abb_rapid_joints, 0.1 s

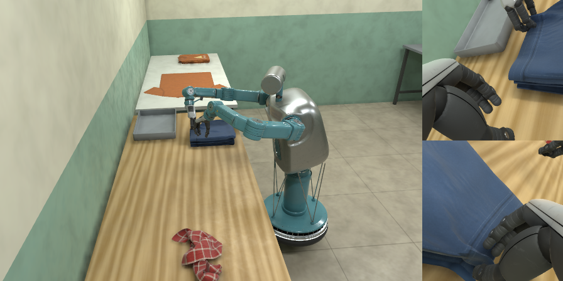R joints 109 24 -72 49 106 -91 -65, 669 -171 63, 1 -11 -99, -4 99 -11, 24, tips 15 27 125, 21 66 125, 4 66 125. L joints 131 36 -96 95 95 -60 22, 619 90 131, 0 0 -100, -76 65 0, 33, tips 15 -23 125, 21 -71 126, 4 -71 125. Torso joints 109. Base. Camera 694 1868 1018, -6 -88 -46, -100 8 -2
T_ROB_R: MoveAbsJ [109.2,23.9,-71.8,49.3,105.9,-90.7,-64.8], vmax, fine, tool0;
T_ROB_R: g_MoveTo 23.9;
T_ROB_R: Set_thumb [15.1,27.4,124.8];
T_ROB_R: Set_index [20.8,66.4,125.3];
T_ROB_R: Set_middle [4.4,66.1,125.3];
T_ROB_L: MoveAbsJ [130.8,35.5,-96.2,95.1,94.6,-59.9,22.2], vmax, fine, tool0;
T_ROB_L: g_MoveTo 33.3;
T_ROB_L: Set_thumb [15.3,-22.8,124.7];
T_ROB_L: Set_index [21.3,-71.2,125.6];
T_ROB_L: Set_middle [3.9,-70.9,125.1];
Set_torso [108.5];
Set_base [0.0,0.0,0.0];

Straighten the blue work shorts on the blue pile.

T_ROB_R: MoveAbsJ [110.6,22.2,-74.0,49.5,102.8,-91.9,-62.9], vmax, fine, tool0;
T_ROB_R: g_MoveTo 22.9;
T_ROB_R: Set_thumb [15.0,27.6,124.8];
T_ROB_R: Set_index [20.9,66.3,125.3];
T_ROB_R: Set_middle [4.4,66.6,125.3];
T_ROB_L: MoveAbsJ [130.7,35.5,-96.2,95.0,94.5,-59.9,22.1], vmax, fine, tool0;
T_ROB_L: g_MoveTo 33.1;
T_ROB_L: Set_thumb [15.2,-22.9,124.7];
T_ROB_L: Set_index [21.3,-70.7,125.1];
T_ROB_L: Set_middle [4.0,-71.4,125.2];
Set_base [-0.2,-0.1,0.0];
